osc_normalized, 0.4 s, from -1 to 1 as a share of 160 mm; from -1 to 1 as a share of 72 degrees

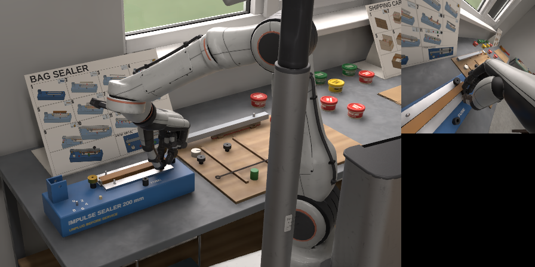R 526 140 101, 5 -6 -100, 53 -84 8, 12, tips 19 51 176, 34 83 177, 8 84 178, -14 60 80, -31 60 72. Base. Camera -729 631 887, 80 -39 -47, -43 -90 1

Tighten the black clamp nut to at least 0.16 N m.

[-0.001, -0.002, -0.007, -0.001, 0.000, -0.045, 0.99, 0.009, -0.003, 0.004, 0.000, 0.000, 0.000, 0.004, -0.008, 0.000, 0.000, 0.000, 0.000, 0.000, 0.000, 0.000, 0.000, 0.000, 0.000]
